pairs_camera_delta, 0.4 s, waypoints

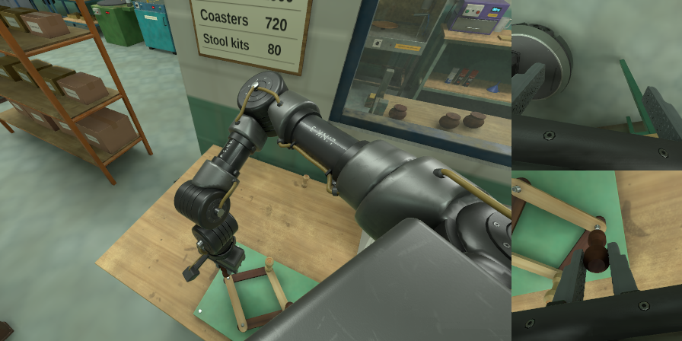R -86 267 611, -1 69 72, -88 -34 32, 25. L -531 474 385, 0 69 72, -63 -56 54, 110. Base. Camera 769, 0 -69 -72

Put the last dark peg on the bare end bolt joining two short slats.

R: position x=+1 y=+22 z=+26 rotation rx=+0.0 ry=+0.3 rz=-0.4 grip=-25 | L: position x=+0 y=+0 z=+0 | base forward=+0 left=+0 turn_left=+0.0
